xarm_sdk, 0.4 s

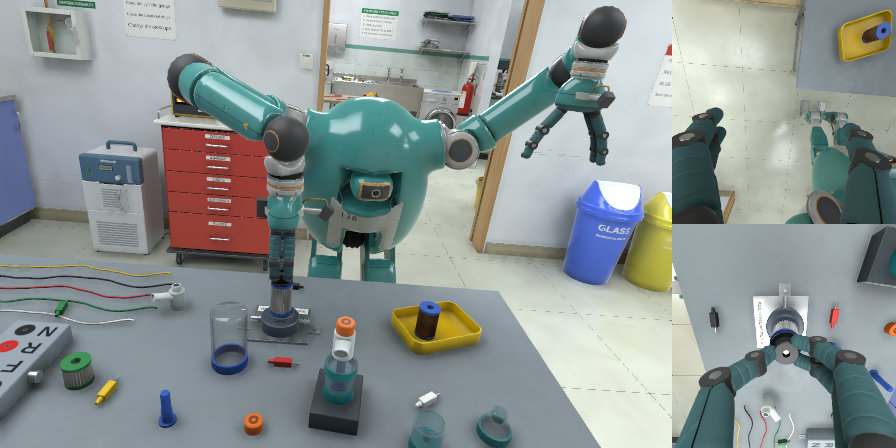R 548 -192 126, 0 0 -100, 100 3 0, 15, tips 0 -16 144, 12 15 145, -12 17 145. L 375 357 337, 0 0 -100, 0 -100 0, 126, tips 0 75 145, 12 -74 147, -12 -74 147. Base. Camera 1200 -143 500, -92 5 -39, 2 100 8
right.set_servo_cartesian([547.6, -191.7, 126.4, 179.9, -0.2, 91.6])
right.set_gripper_position(99)
right.move_thumb(0.0, -15.9, 143.9)
right.move_index(11.5, 15.2, 145.5)
right.move_middle(-11.5, 16.6, 145.3)
left.set_servo_cartesian([375.4, 356.9, 337.2, 179.9, -0.1, 0.1])
left.set_gripper_position(850)
left.move_thumb(0.0, 75.1, 145.4)
left.move_index(11.5, -74.1, 146.5)
left.move_middle(-11.5, -74.1, 146.5)
base.move(0.0, 0.0, 0.0)

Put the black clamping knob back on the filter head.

right.set_servo_cartesian([548.9, -190.5, 124.4, 179.9, -0.1, 37.6])
right.set_gripper_position(0)
right.move_thumb(0.0, 20.0, 120.6)
right.move_index(11.5, -15.9, 128.2)
right.move_middle(-11.5, -15.2, 128.3)
left.set_servo_cartesian([375.8, 356.7, 337.0, 180.0, 0.0, 0.1])
base.move(0.1, 0.0, 0.0)
